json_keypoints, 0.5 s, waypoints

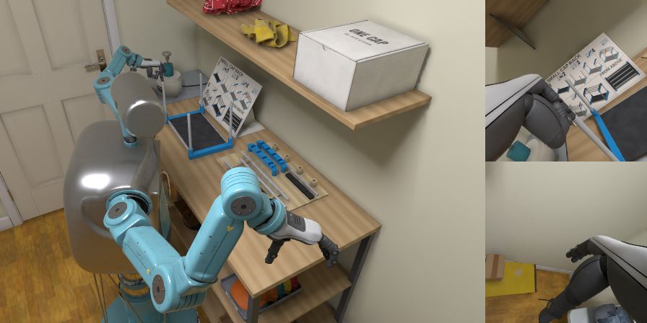R 438 -518 511, 9 -1 -100, 98 -17 9, 96, tips 15 -12 123, 21 106 124, 4 106 125. L 126 816 259, 36 5 -93, -86 -38 -35, 0, tips 21 -44 80, 18 -46 124, 6 -44 75. Base. Camera 234 -960 1122, 14 77 -62, 99 -15 4
{"right": {"points": [427.7, -516.5, 630.4, 381.1, -507.8, 505.8, 495.0, -527.4, 515.9], "thumb": [15.0, -12.0, 123.1], "index": [21.2, 105.6, 124.3], "middle": [4.0, 106.3, 125.3]}, "left": {"points": [83.5, 810.0, 370.9, 117.8, 812.2, 255.4, 134.9, 819.7, 262.4], "thumb": [21.1, -44.0, 80.2], "index": [17.5, -46.5, 123.9], "middle": [6.2, -44.0, 74.5]}, "base": [0.0, 0.0, 0.000]}

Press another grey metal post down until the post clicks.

{"right": {"points": [426.7, -518.6, 628.1, 380.4, -510.6, 503.4, 494.4, -529.4, 513.9]}, "left": {"points": [84.2, 812.6, 349.5, 116.5, 813.7, 233.5, 133.8, 821.3, 240.1], "thumb": [21.1, -44.5, 80.3], "index": [16.4, -48.9, 125.1], "middle": [6.2, -43.9, 74.4]}, "base": [-0.2, 0.1, 0.000]}
